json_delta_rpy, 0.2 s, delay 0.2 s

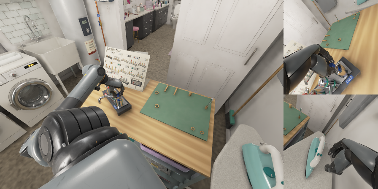R 525 -239 1109, 0 0 -100, 98 18 0, 34, tips 17 21 123, 26 72 125, 6 72 125, -15 72 121. L 281 576 1027, 2 2 -100, -97 23 -2, 11, tips 16 -31 123, 25 -59 124, 6 -59 124, -14 -43 57. Base. Head 54 45. Camera 97 64 1546, 42 57 -71, 81 -59 0

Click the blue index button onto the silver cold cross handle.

{"left": {"position": {"x": 0.3, "y": 0.5, "z": 5.0}, "grip": 0.00, "thumb": {"thumb_x": -0.9, "thumb_y": 6.1, "thumb_z": 3.0}, "index": {"index_x": 1.0, "index_y": -3.2, "index_z": 1.2}, "middle": {"middle_x": 0.0, "middle_y": -2.7, "middle_z": 1.7}}}
